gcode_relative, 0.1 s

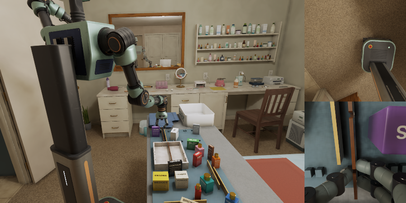R 499 -217 43, -1 0 -100, -52 86 0, 2, tips 0 -11 146, 12 8 147, -12 9 147. L 375 323 541, 0 0 -100, 0 -100 0, 126, tips 0 75 145, 12 -74 147, -12 -74 147. Base. Camera -533 -736 633, 83 48 -30, 49 -87 -3

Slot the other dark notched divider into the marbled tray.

T1 G91 G1 X0.0 Y0.0 Z0.0 A0.0 B0.0 C0.0 S0.0
T1 M100 (thumb) 0.0 2.0 -2.5
T1 M100 (index) 0.0 -0.9 -2.0
T1 M100 (middle) 0.0 -0.2 -2.0
